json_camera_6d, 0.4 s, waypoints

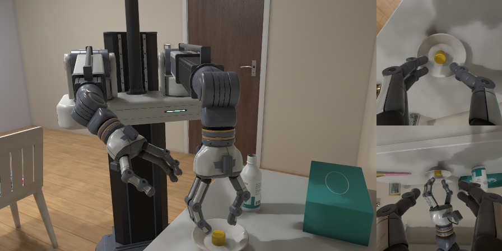R -55 116 624, 72 62 -30, 53 -23 82, 70, tips 0 -45 146, 12 43 147, -12 43 147. L 57 179 560, 2 99 15, 94 -7 35, 39, tips 0 28 145, 12 -28 146, -12 -28 146. Camera 377, -1 -96 -27
{"right": {"position": [-0.055, 0.116, 0.624], "rotation": [-0.441, 0.746, 0.498, 0.531, -0.230, 0.815], "gripper": 0.070, "thumb": [0.000, -0.045, 0.146], "index": [0.012, 0.043, 0.147], "middle": [-0.012, 0.043, 0.147]}, "left": {"position": [0.057, 0.179, 0.560], "rotation": [-0.351, -0.130, 0.927, 0.936, -0.069, 0.345], "gripper": 0.039, "thumb": [0.000, 0.028, 0.145], "index": [0.012, -0.028, 0.146], "middle": [-0.012, -0.028, 0.146]}}

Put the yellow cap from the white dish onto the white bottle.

{"right": {"position": [-0.055, 0.116, 0.624], "rotation": [-0.441, 0.746, 0.499, 0.532, -0.231, 0.815], "gripper": 0.074, "thumb": [0.000, -0.046, 0.146], "index": [0.012, 0.045, 0.147], "middle": [-0.012, 0.045, 0.147]}, "left": {"position": [0.058, 0.178, 0.560], "rotation": [-0.354, -0.130, 0.926, 0.935, -0.068, 0.348], "gripper": 0.040, "thumb": [0.000, 0.029, 0.145], "index": [0.012, -0.028, 0.146], "middle": [-0.012, -0.028, 0.146]}}
